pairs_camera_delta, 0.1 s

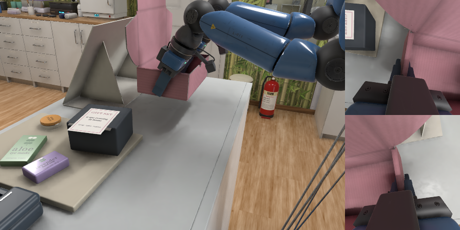R 38 -164 959, -45 73 52, 34 -41 85, 13. L -36 -72 768, -45 72 53, 34 -41 85, 13. Base. Camera 381, 3 -90 -44

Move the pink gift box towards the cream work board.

R: position x=+2 y=-1 z=+0 rotation rx=-0.1 ry=-0.8 rz=+0.2 grip=-9 | L: position x=+1 y=-1 z=+1 rotation rx=-0.3 ry=-0.3 rz=-0.3 grip=-9 | base forward=+1 left=+6 turn_left=-0.5
